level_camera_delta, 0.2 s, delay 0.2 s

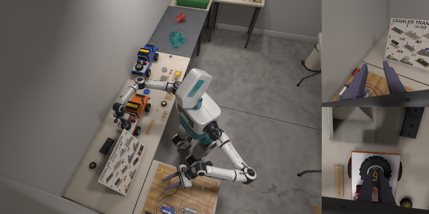R -400 1475 806, 0 100 0, -91 0 40, 12. L -62 1317 284, -82 53 -19, -23 0 97, 40. Base. Camera 2441, -6 84 55, 100 7 0

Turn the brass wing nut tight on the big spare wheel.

R500500500499610501488 L500500500 B500500500
